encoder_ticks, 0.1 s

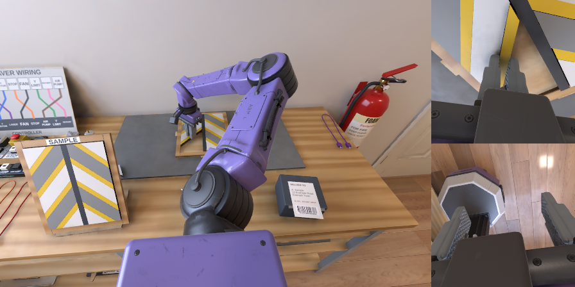R joints 170 -16 -18 130 40 -55 -19, 377 -312 146, 0 0 -100, 0 -100 0, 94. L joints 124 48 -91 97 90 -75 -73, -4 699 37, 0 0 -100, 72 -70 0, 12. Torso joints 634. Base. Head 86 45. Camera 56 81 592, 5 71 -71, 100 -7 0
3977,1870,1840,3526,2498,1418,1836,94,3459,2596,1015,3147,3068,1197,1217,12,634,0,0,2048,3026,2560

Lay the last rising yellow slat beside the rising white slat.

3976,1870,1840,3525,2498,1418,1836,94,3459,2597,1015,3144,3067,1196,1211,9,634,0,0,2048,3026,2560
